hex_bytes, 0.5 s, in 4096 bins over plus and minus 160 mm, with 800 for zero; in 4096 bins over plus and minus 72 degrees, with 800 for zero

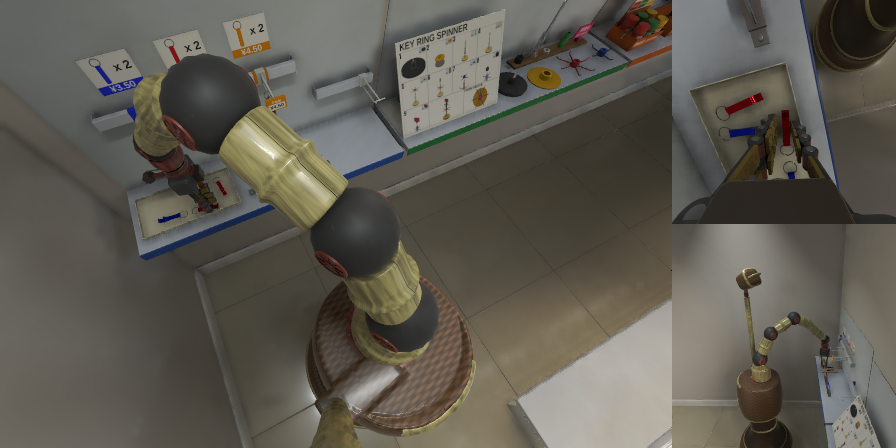R -391 798 471, 5 100 1, 23 0 -97, 22. Base. Camera 825, 0 89 45, 100 -1 0

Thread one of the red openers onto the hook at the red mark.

8037FC817800800800D54800800800
